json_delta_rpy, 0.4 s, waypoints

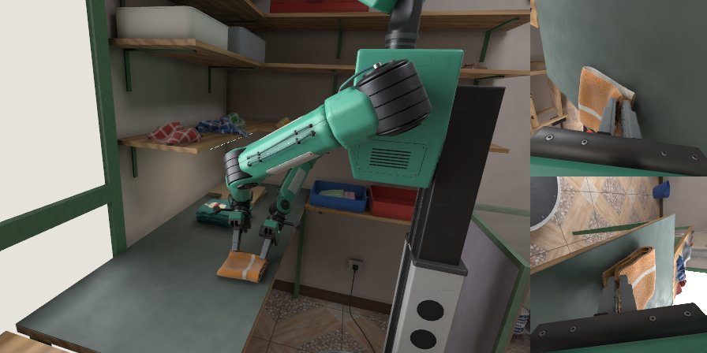R 385 -18 825, 3 80 -61, -2 61 80, 6. L 489 -13 838, -18 66 -73, 3 -74 -67, 10. Base. Camera 125 858 1387, 28 -92 -28, -95 -31 5

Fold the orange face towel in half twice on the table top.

{"right": {"position": {"x": 0.5, "y": -0.7, "z": 2.8}, "rotation": {"roll": -0.2, "pitch": 0.3, "yaw": 0.2}, "grip": 0.11}, "left": {"position": {"x": 0.8, "y": 0.9, "z": 2.6}, "grip": 0.17}}
